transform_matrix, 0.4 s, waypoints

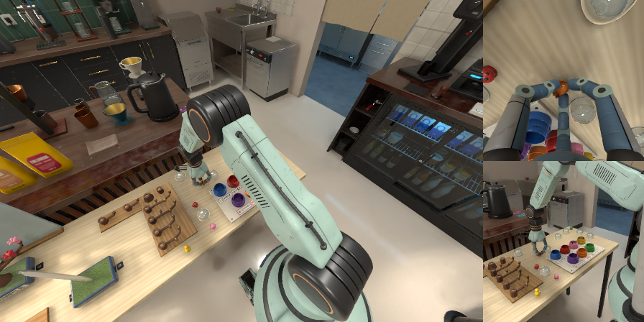R 525 91 22, 0 -1 -100, 52 -85 1, 16, tips 0 -15 147, 14 8 146, -15 9 146. Base. Camera 35 169 754, 52 -34 -78, -54 -84 0
matrix: 0.851 0.524 0.004 0.525 0.524 -0.851 -0.009 0.091 -0.002 0.009 -1.000 0.022; gripper: 0.016; thumb: 0.000 -0.015 0.147; index: 0.014 0.008 0.146; middle: -0.015 0.009 0.146
base: 0.000 0.000 0.000

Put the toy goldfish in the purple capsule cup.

matrix: 0.601 0.799 0.000 0.517 0.799 -0.601 -0.003 0.087 -0.003 0.001 -1.000 0.061; gripper: 0.002; thumb: 0.000 -0.013 0.146; index: 0.013 0.007 0.145; middle: -0.012 0.007 0.146
